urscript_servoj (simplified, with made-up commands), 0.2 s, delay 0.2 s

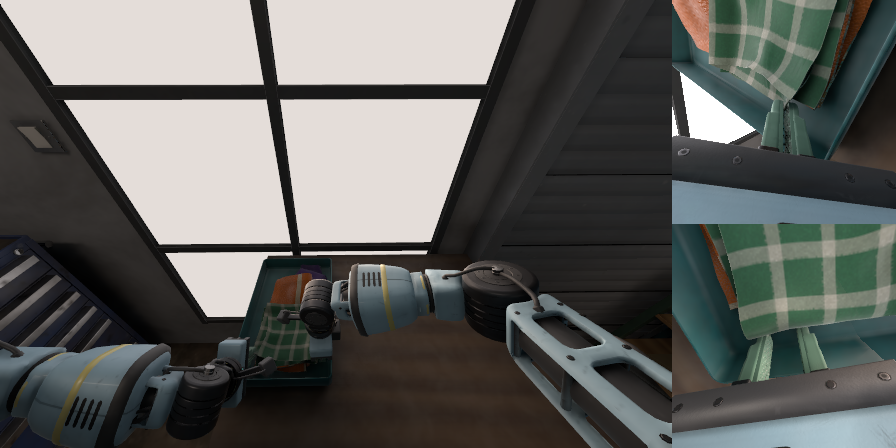R joints 84 6 -103 86 72 -74 -9, 386 36 22, -1 1 -100, 100 7 -1, 29. L joints 75 52 -112 132 6 -77 12, 366 211 45, 63 0 -78, -78 0 -63, 4. Torso joints 495. Base. Head 0 38. Camera 129 0 633, 79 0 -61, 0 -100 0
right: servoj([1.4615, 0.0981, -1.8010, 1.5065, 1.2539, -1.2932, -0.1537])
right: rq_move(188)
left: servoj([1.3143, 0.9040, -1.9620, 2.3027, 0.0980, -1.3414, 0.2118])
left: rq_move(246)
set_torso([0.495])
set_base([0.000, 0.000, 0.0000])
set_head([0.0017, 0.6621])

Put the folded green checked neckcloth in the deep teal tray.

left: servoj([1.3075, 0.9038, -1.9644, 2.3041, 0.0885, -1.3446, 0.2156])
left: rq_move(255)
